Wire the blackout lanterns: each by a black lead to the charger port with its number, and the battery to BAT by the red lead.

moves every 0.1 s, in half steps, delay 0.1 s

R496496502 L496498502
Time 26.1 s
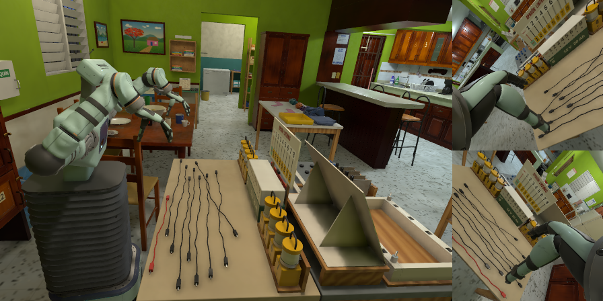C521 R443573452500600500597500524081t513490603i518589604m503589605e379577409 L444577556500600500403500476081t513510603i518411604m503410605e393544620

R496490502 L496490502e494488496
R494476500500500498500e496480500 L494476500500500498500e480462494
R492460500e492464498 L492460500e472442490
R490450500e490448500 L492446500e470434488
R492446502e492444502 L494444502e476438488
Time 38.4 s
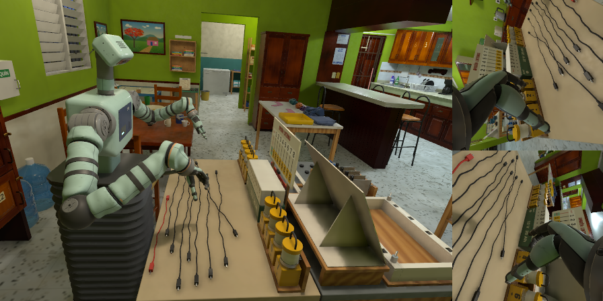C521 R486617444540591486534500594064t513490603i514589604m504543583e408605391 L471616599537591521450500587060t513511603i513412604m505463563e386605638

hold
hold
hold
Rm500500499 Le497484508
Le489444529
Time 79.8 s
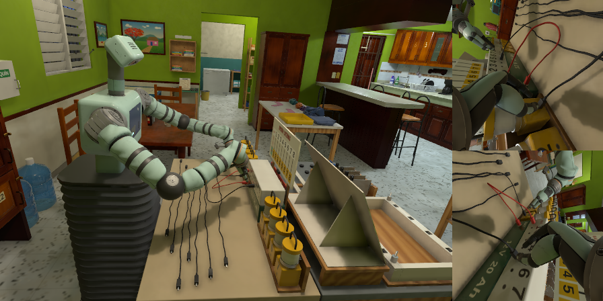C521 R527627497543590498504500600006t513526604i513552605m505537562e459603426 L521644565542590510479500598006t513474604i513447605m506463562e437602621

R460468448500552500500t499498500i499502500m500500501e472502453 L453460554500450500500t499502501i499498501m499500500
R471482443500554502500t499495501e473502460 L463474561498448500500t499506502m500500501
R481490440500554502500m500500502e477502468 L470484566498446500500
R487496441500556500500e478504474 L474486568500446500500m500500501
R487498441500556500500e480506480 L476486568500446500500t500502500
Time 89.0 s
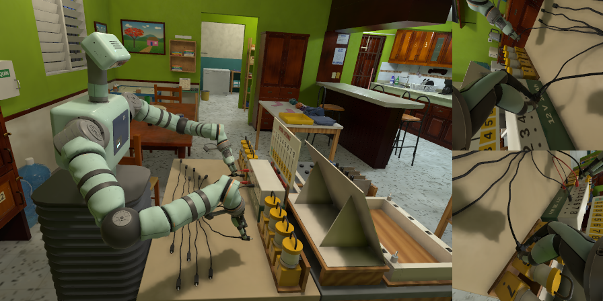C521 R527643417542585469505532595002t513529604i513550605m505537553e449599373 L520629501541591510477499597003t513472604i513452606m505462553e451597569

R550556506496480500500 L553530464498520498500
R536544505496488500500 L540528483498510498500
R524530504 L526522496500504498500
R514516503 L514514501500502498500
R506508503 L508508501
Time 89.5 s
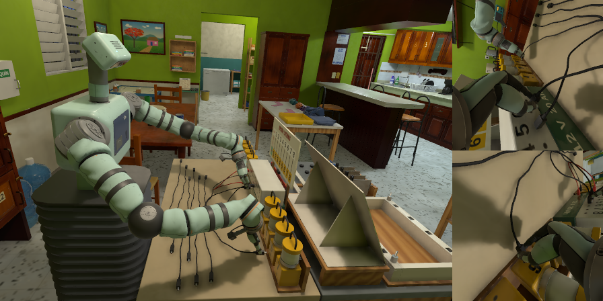C521 R539656418544586473491534594002t513529604i513550605m505537553e456602384 L532637493542591504491500600003t513472604i513452606m505462553e455598558

R502502502
hold
hold
hold
hold
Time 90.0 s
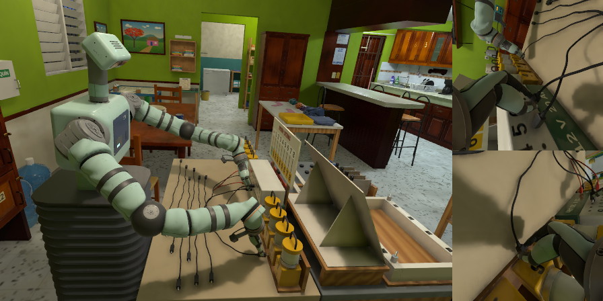C521 R540657418545585473492534594002t513529604i513550605m505537553e456603385 L533638493542591504491500600003t513472604i513452606m505462553e455598557

hold
R498494502 L496496504
hold
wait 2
Rt499509497m500501499
hold
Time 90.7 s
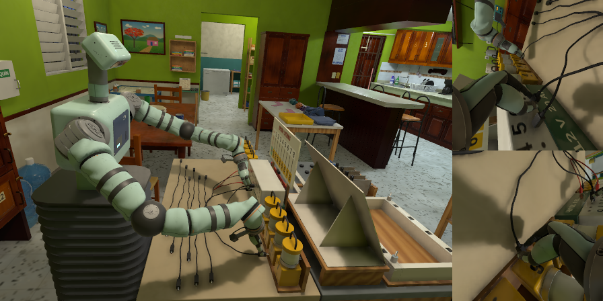C521 R540657418545585473492534594002t513529604i513550605m505537553e456603385 L533638493542591504491500600003t513472604i513452606m505462553e455598557

R500496502 L502498500
R506498503 L506498499
R510498503 L508496499
R510496501 L510496503
R508496499 L510498505
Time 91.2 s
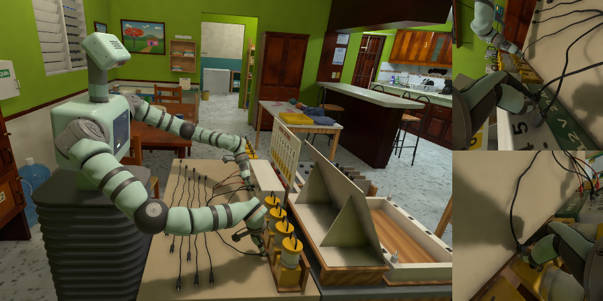C521 R542657418544585473492534594002t512529604i513550605m505538552e458602387 L535638493542591504491500600003t514472604i513452606m505462553e456597555

R506496497 L508498505
hold
hold
R504500500
hold
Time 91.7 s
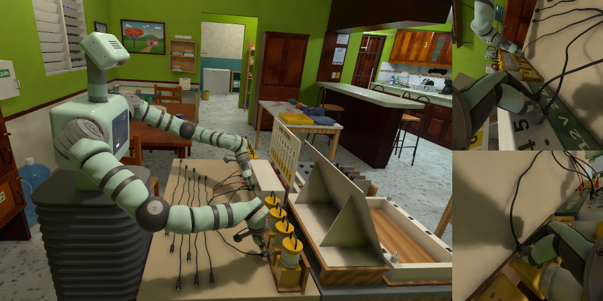C521 R543657418545585473492534594002t512529604i513550605m505538552e459602388 L536638493542591503491500600003t514472604i514452606m505462553e457597554

Lt499489497
hold
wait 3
R504498500 L504500502
R506498499t501514495i502485495m500500501 L506500503t500482494i503517493m500501501
R510500497t502521492i504479491 L510500505t501475490i504523489
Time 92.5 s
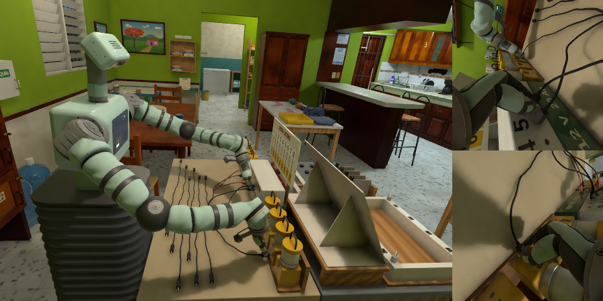C521 R543657418545585473492534594002t513530604i513550605m505538552e459601389 L536638493542591503491500600003t514472605i514452606m505462553e457597554

R514500497t502521491i504478490 L516502505t501475489i503524488
R518500500 L518502504
R520500500 L520502504m500500499
Rt500520491m500500499
R512500499
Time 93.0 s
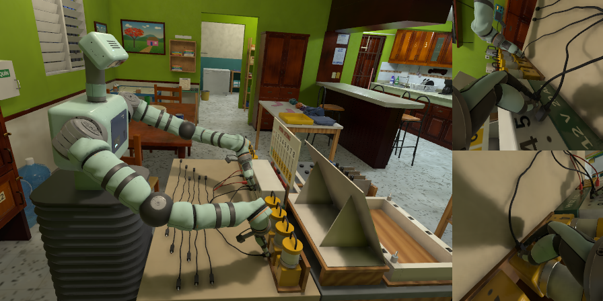C521 R545657418544585473491534594000t515531603i515550605m505538553e461600392 L538638494542591503492500600001t515471604i515452606m505463553e458596551

hold
hold
R498500500 L498502500
R488498503 L488500497
R488498503 L488500497
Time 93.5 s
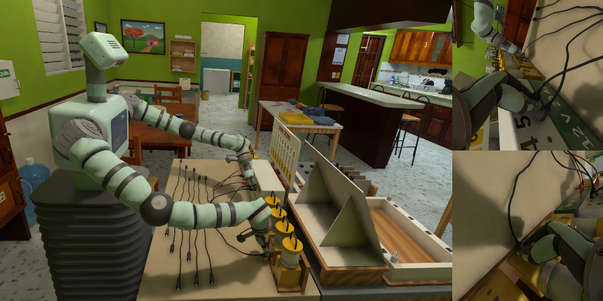C521 R545657418545585473492534594001t514531603i514550605m506538552e460601390 L538638494542591504491500600001t514471604i514452606m505463552e457596553

hold
hold
R494496501t500516494i502483493 L494496499t501482493i503519492
R496496502t500505498i500494498 L496496500t501494498i501507498
R498496502t501499500i501500500 Lt500501500i500499500
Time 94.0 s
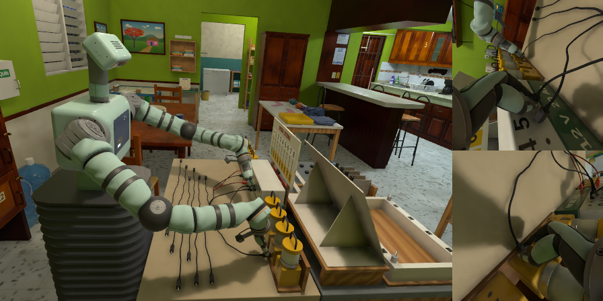C521 R544657418545585473492534594001t513530604i513550605m506538552e459601389 L537638493542591504491500600002t513471604i513452606m505463552e457597554

Rt501499500i501501500 Lt500501500
Rt501498500i501502500 L498496500t500501500i500498500
R494494499t500498500i500502500 L496494500t501501500i500498500
R488484503t500497500i500504500 L488486501t501505500i500494500m500500502
R479472506500502498500t500497500i500503500 L480474504500496500500t501506500i500494500
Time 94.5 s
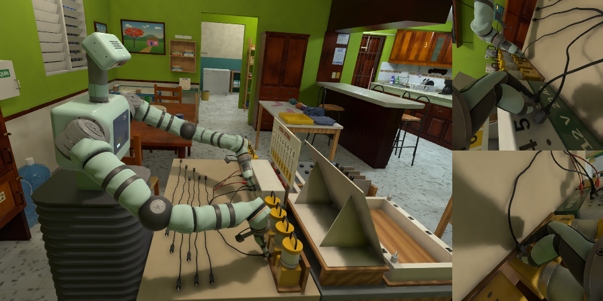C521 R544657418545585473492534594006t513527604i514553605m506538552e459601388 L537638493542591504491500600006t513475605i514449606m505463552e457596554

R463454505502512498500t500497500m500500502 L463460513500488500500t500504500i499495500m500500505
R448438500504522496500t500497500m500499505 L444452525500480500500t500501500m500502505
R439436491506534495500i499501500m500500506 L432456544500466500500m500501506e468502573
R439444485510544495500t500500501i499499500m500499508 L428464562500456500500t500497500i500503500m500500506
R448460479511548493500t500506499i500496499 L435478575500452502500i500502500m500500503
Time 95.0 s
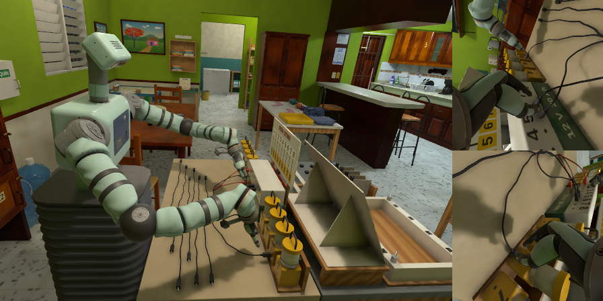C521 R532643417542584467513531594011t513523604i514556605m506537557e449599372 L524627501541590513471500596012t513479605i513443606m505464559e450596572

R456476476511550493500t499501500i499499500e457506464 L443490579500450502500m500500502
R462488475511550493500t500507498i500493498m500500501 L449498582500448502500m500500501
R464494473511550493500t499498501i499501501m500500501 L449504584500448500500
R462498473511552493500t501505499i501495499m500500499 L449512584500448500500
R460502472511552491500t500496501i500504501m500500501 L447518584500448502500
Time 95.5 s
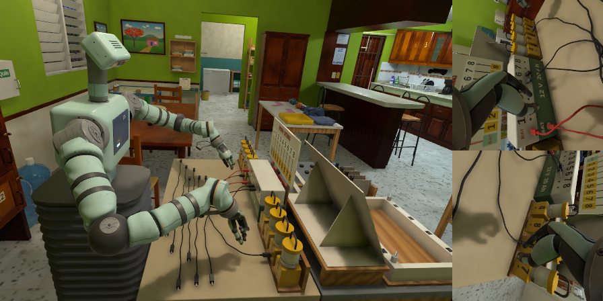C521 R519639409528586458561518577005t513527604i513552605m506536562e437601363 L507627525529591530427501568009t513476605i513445606m505464562e436598588

R458504472509550491500 L445526584502448502500
R456506474509550493500i499504501 L445532584502448500500
R456510474509550493500 L443538583502448500500
R456514476509550493500 L441544581502450502500
R454522478509548493500 L443554577502450502500
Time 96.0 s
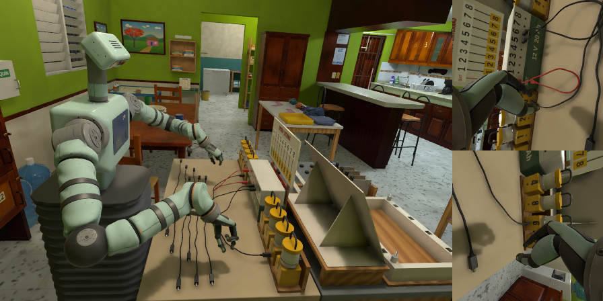C521 R507642401514588456591506541009t513524604i513555605m506536563e426607361 L491637548512591540404501527009t513476605i513445606m505464562e420602597

R458530478509544493500 L448560572502454500500
R467536483506536495500 L459560559502464500500
R479536490504524496500 L470556542502474500500
R489532493502514498500 L484542525502486500500
R494522497500506500500 L493526513500494500500
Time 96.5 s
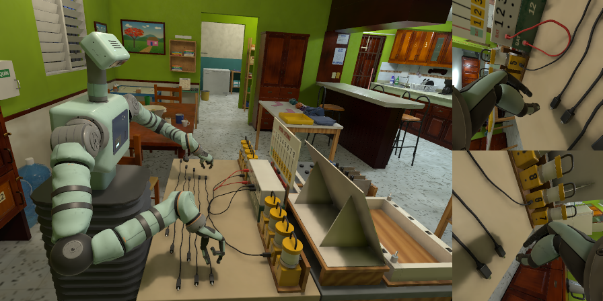C521 R499651398506591458599500514009t513524604i513555605m506536563e418615363 L482651561500591542400501498009t513476605i513445606m505464562e409607598

R496510500 L497512506
hold
R498498500
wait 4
R500498498 L498498498
hold
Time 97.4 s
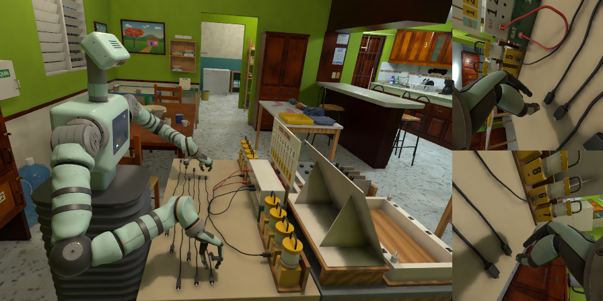C521 R499653397505591458599500513009t513524604i513555605m506536563e418615364 L481654562499591542400500497009t513476605i513445606m505464562e408608598

hold
hold
R498508502 L500508500500496500500
R498520504 L498520498500494500500
R498528504500502500500 L498526498500496500500
